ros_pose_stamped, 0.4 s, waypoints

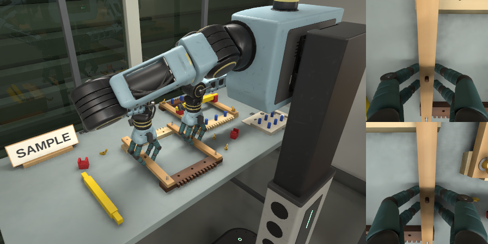R 320 62 32, 0 0 -100, -3 -100 0, 21, tips 19 -18 130, 19 19 130, -19 19 130, -19 -18 130. L 330 281 39, 0 0 -100, -4 -100 0, 21, tips 19 18 129, 19 -19 130, -19 -19 130, -19 18 130. Base. Camera -344 686 641, 65 -56 -50, -65 -76 1
right_pose: {position: {x: 0.3197, y: 0.0618, z: 0.0318}, orientation: {x: -1.000, y: 0.015, z: -0.001, w: 0.001}}
right_gripper: {position: 0.0210}
right_thumb: {thumb_x: 0.0187, thumb_y: -0.0183, thumb_z: 0.1296}
right_index: {index_x: 0.0186, index_y: 0.0189, index_z: 0.1303}
right_middle: {middle_x: -0.0186, middle_y: 0.0187, middle_z: 0.1302}
right_ring: {ring_x: -0.0186, ring_y: -0.0185, ring_z: 0.1301}
left_pose: {position: {x: 0.3298, y: 0.2810, z: 0.0393}, orientation: {x: -1.000, y: 0.019, z: -0.001, w: 0.001}}
left_gripper: {position: 0.0207}
left_thumb: {thumb_x: 0.0187, thumb_y: 0.0182, thumb_z: 0.1294}
left_index: {index_x: 0.0186, index_y: -0.0187, index_z: 0.1299}
left_middle: {middle_x: -0.0186, middle_y: -0.0188, middle_z: 0.1301}
left_ring: {ring_x: -0.0186, ring_y: 0.0184, ring_z: 0.1301}
base: {forward: 0.0000, left: 0.0000, turn_left: 0.000}

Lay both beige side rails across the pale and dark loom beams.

right_pose: {position: {x: 0.3204, y: 0.0625, z: 0.0322}, orientation: {x: -1.000, y: 0.015, z: -0.002, w: 0.001}}
right_gripper: {position: 0.0060}
right_thumb: {thumb_x: 0.0187, thumb_y: 0.0058, thumb_z: 0.1186}
right_index: {index_x: 0.0186, index_y: -0.0220, index_z: 0.1034}
right_middle: {middle_x: -0.0186, middle_y: -0.0212, middle_z: 0.1033}
right_ring: {ring_x: -0.0186, ring_y: 0.0215, ring_z: 0.1041}
left_pose: {position: {x: 0.3297, y: 0.2810, z: 0.0476}, orientation: {x: -1.000, y: 0.019, z: 0.015, w: -0.001}}
left_gripper: {position: 0.0059}
left_thumb: {thumb_x: 0.0182, thumb_y: -0.0091, thumb_z: 0.1158}
left_index: {index_x: 0.0186, index_y: 0.0232, index_z: 0.1022}
left_middle: {middle_x: -0.0186, middle_y: 0.0223, middle_z: 0.1030}
left_ring: {ring_x: -0.0186, ring_y: -0.0228, ring_z: 0.1029}
